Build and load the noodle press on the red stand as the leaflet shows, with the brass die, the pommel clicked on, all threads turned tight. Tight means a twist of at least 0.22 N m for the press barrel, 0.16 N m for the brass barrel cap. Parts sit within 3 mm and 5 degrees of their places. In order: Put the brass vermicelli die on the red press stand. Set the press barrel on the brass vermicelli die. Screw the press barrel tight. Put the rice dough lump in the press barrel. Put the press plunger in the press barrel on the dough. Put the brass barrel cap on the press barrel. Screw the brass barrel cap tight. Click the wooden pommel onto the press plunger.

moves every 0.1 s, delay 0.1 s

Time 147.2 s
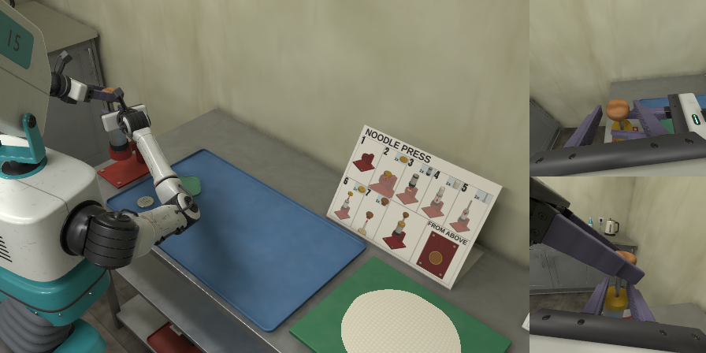C536 R376711622450531581585500552040e444719507 L380697622554552567578500437072e273681564

R505498492 L496495495
R510497484e506503497 L493488491e494492495
R515496476e517512485 L489480485
R519495469 L485476481
R522494465 L483473479
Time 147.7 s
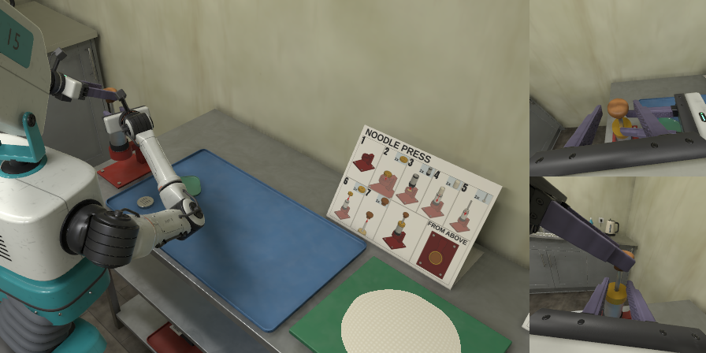C536 R382710613451531581585500552040e451724500 L376691617554552567578500437072e269678561

R522493464 L483472479
R519495468 L485476481
R515496474 L488480485
R511497481 L491485489
R508497487 L494490492
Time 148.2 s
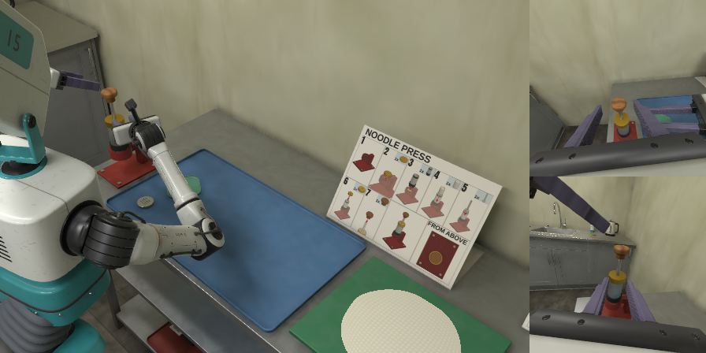C536 R392706596451531581585500552040e462728490 L368677607554552567578500437072e264675557

R504499493 L497495497
hold
hold
L500500500
hold
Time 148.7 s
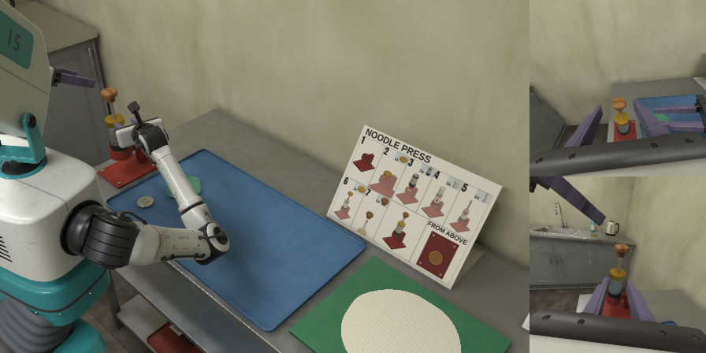C536 R393706594450531581585500552040e463728489 L367676605554552567578500437072e264675557

hold
hold
hold
hold
hold
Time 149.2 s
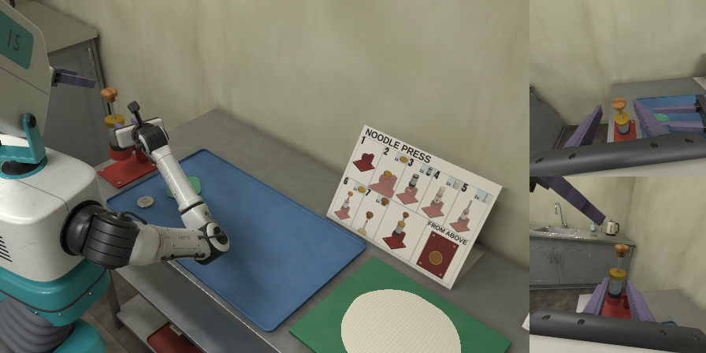C536 R393706594450531581585500552040e463728489 L367675605554552567578500437072e264675557

hold
hold
hold
hold
hold
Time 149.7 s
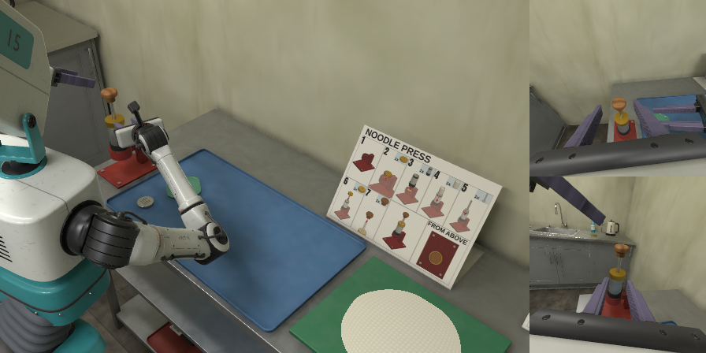C536 R393706594450531581585500552040e463728489 L367675605554552567578500437072e264675557

done
